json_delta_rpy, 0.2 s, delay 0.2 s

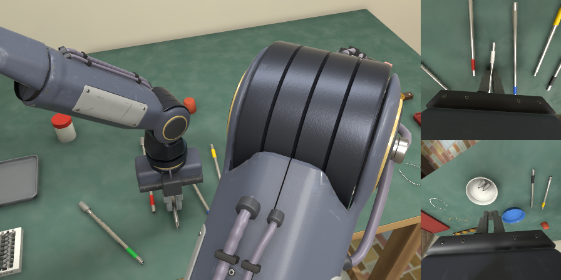R 687 -208 118, 35 9 -93, -32 95 -3, 11. L 542 29 15, 0 0 -100, 56 -83 0, 7. Camera 131 -233 655, 65 29 -70, 38 -92 -2

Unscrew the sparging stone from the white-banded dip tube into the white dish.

{"right": {"position": {"x": 2.2, "y": -1.9, "z": -11.4}, "rotation": {"roll": 0.6, "pitch": -3.4, "yaw": -16.1}, "grip": 0.00}, "left": {"grip": 0.00}}
